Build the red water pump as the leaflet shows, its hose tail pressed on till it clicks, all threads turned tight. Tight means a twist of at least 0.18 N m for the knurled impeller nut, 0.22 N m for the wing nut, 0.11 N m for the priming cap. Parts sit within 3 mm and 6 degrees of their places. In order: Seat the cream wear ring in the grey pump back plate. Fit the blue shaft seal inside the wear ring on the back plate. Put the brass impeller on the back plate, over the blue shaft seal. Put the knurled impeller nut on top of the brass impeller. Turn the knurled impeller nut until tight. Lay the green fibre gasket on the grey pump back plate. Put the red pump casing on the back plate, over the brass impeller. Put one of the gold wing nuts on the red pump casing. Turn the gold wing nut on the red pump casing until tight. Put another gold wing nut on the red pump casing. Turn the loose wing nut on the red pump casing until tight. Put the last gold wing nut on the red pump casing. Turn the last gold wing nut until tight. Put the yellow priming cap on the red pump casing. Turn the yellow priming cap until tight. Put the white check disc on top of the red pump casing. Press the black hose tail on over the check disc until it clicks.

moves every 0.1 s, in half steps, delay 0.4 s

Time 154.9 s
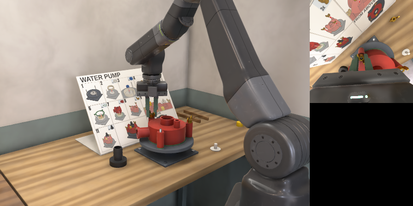C516 R501594520500600500600500504016e533482451

R500498497500616500500
R500498497500614500500
R500498497500614500500
R500498497500616500500
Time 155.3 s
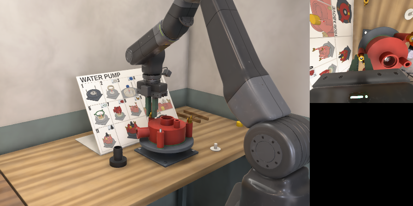C516 R501594520500600500572500431016e533482451

R500498497500616500500
R500498497500616500500
R500498497500616500500
R500498497500616500500
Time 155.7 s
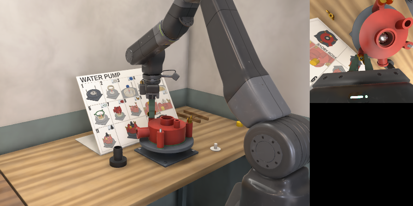C516 R501594520500600500496500400016e533482451

R500498497500616500500
R502498499500616500500
R502498499500616500500
R502498499500616500500
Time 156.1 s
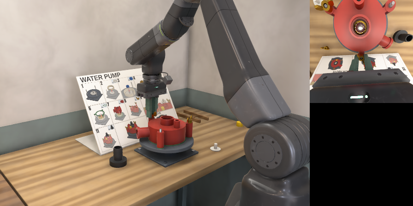C516 R501594520500600500422500438016e533482451

R502498499500616500500
R502498499500616500500
R502498499500614500500
R502498499500614500500
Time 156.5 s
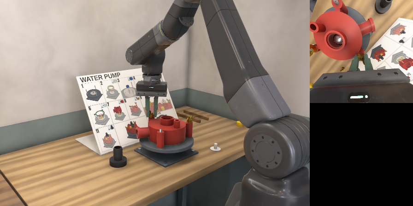C516 R501594520500600500402500518016e533482451

R502498499500616500500
R500498497500616500500
R500498497500616500500
R500498497500616500500
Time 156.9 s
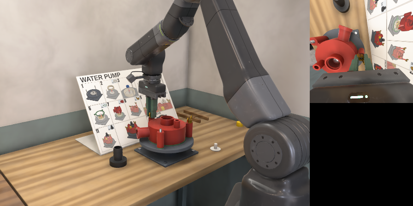C516 R501594520500600500449500586016e533482451

R502498499500590500500
R502498496500544500500
R502498496500512500500
hold
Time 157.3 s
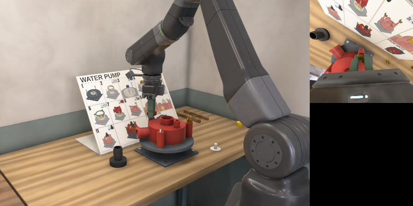C516 R501595520500600500531500595016e533482451

hold
R500498497500500500531
hold
hold
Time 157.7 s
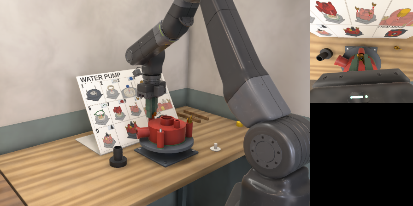C516 R501595520500600500567500575016e533482451

hold
hold
hold
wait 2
R502498499500474500500
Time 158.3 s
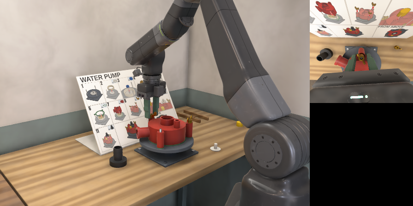C516 R501595520500600500567500574043e533482451

R502498499500430500500
R502498496500398500500
R502498496500388500500
R500498497500386500500
R499498498500386500500
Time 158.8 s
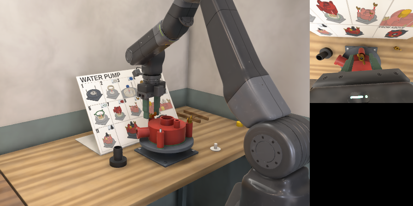C516 R501595520500600500561500579047e533482451

R500498497500386500500
R500498497500386500500
R502498499500386500500
R502498499500386500500
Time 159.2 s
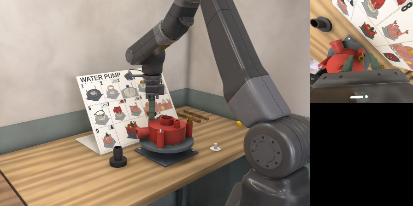C516 R501594520500600500487500599047e533482451

R500498497500386500500
R500498497500386500500
R500498497500386500500
R502498499500386500500
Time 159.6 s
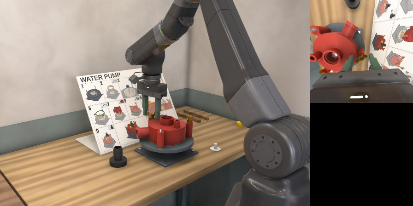C516 R501594520500600500417500556047e533482451

R500498497500386500500
R500498497500386500500
R500498497500386500500
R502498499500386500500
